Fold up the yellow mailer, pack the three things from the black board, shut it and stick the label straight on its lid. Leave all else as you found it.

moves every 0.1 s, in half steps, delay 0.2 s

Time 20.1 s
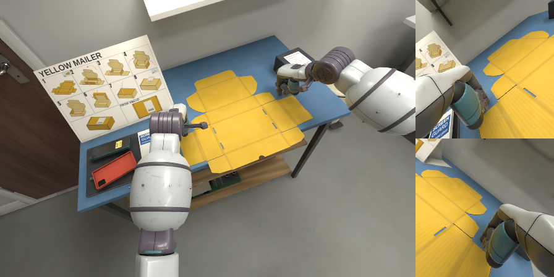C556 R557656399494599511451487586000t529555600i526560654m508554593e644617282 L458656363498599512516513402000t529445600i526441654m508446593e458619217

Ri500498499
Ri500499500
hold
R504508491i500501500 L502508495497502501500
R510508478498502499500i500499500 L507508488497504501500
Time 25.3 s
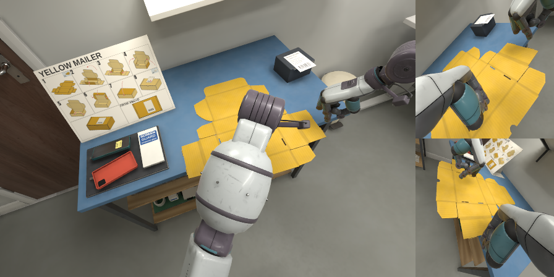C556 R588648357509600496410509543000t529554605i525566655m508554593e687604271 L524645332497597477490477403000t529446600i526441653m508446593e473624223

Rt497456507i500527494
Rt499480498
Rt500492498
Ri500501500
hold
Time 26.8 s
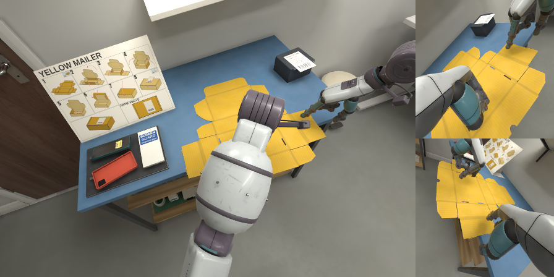C556 R588648357509600496410509543034t521544652i532642649m508554593e687604271 L524645332497597477490477403000t529446600i526441653m508446593e473624223

Rt506526482i500507496
Rt506524479
Rt506521479
Rt505518482
Rt503511488
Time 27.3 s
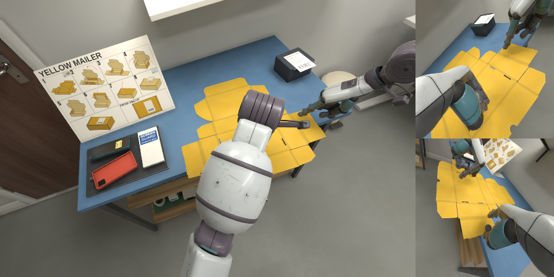C556 R588648357509600496410509543000t532587625i533652643m508554593e687604271 L524645332497597477490477403000t529446600i526441653m508446593e473624223

Rt501506493
Rt501502496
R500498500
hold
hold
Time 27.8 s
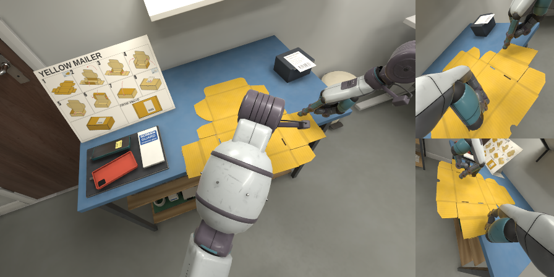C556 R588648357509600496410509543000t536602609i533652643m508554593e687604271 L524645332497597477490477403000t529446600i526441653m508446593e473624223

Rt500500499
hold
Lt500499502i499495501
Lt499501520i497479505
Lt496521546i496454505
Lt493556549i496442500
Lt495560529i499458497
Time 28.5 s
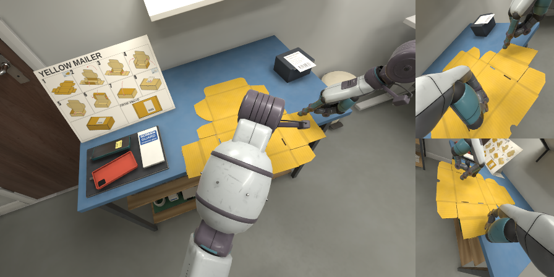C556 R588648357509600496410509543000t536602607i533652643m508554593e687604271 L524645332497597477490477403000t528446614i524428657m508446593e473624223

Lt497542505i500477495
Lt499519497i500488497
Lt499508498
Li500496499
hold
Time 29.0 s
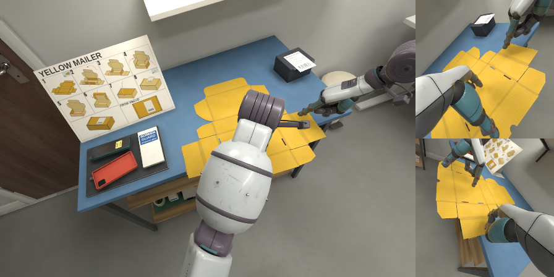C556 R588648357509600496410509543000t536602607i533652643m508554593e687604271 L524645332497597477490477403082t522511653i522373653m508446593e473624223

hold
Lt499492501i510491497
Lt497482503i510492497
Lt497466504i507493498
Lt499468502i502493497
Lt502472500i501493497
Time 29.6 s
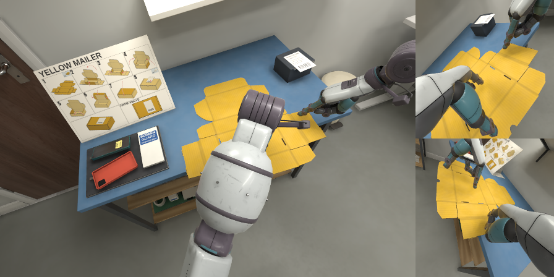C556 R588648357509600496410509543000t536602607i533652643m508554593e687604271 L524645332497597477490477403074t519500654i530367652m508446593e473624223

Lt502482498i501493497
Lt502488497i501493496
Li501492496
Li501489494
Lt500499500
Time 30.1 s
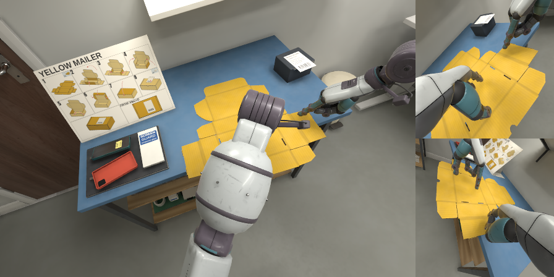C556 R588648357509600496410509543000t536602607i533652643m508554593e687604271 L524645332497597477490477403041t521463654i532357648m508446593e473624223

hold
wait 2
L500506500
L500514500
L502518501500498500500
L502518501
